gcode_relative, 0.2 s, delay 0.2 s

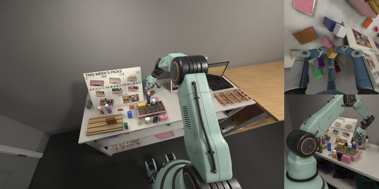R 604 13 80, 6 40 -91, 14 90 41, 30, tips 0 -23 146, 20 12 147, -20 11 147. Base. Camera 48 191 693, 62 -16 -77, -25 -97 0

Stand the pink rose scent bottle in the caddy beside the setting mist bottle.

G91 G1 X0.0 Y0.0 Z0.0 A0.0 B0.0 C0.0 S15.7
M100 (thumb) 0.0 2.6 0.0
M100 (index) -3.0 -0.6 0.2
M100 (middle) 2.7 -2.0 0.1
